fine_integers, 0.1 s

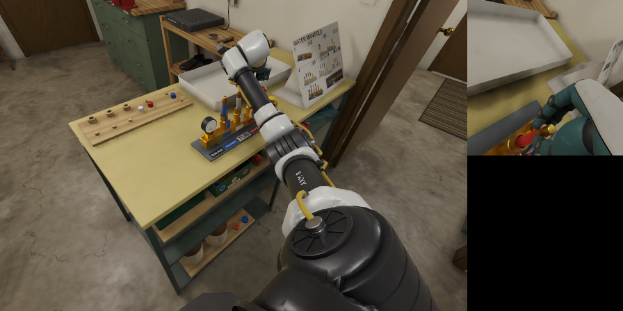R 488 -696 180, 4 -8 -100, 39 -92 9, 8, tips 14 35 124, 24 55 124, 6 60 125, -10 43 56, -22 42 51. Base. Head -50 44. Camera 72 -63 606, 42 -55 -72, -76 -64 5
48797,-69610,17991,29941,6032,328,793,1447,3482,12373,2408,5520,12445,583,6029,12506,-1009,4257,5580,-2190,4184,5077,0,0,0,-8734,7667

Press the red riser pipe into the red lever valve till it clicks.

48780,-69565,16110,30137,6073,156,0,1756,6017,11318,2096,4296,11927,542,4573,11900,-1021,4279,5554,-2138,4142,5163,-7,-6,-1,-8716,7668
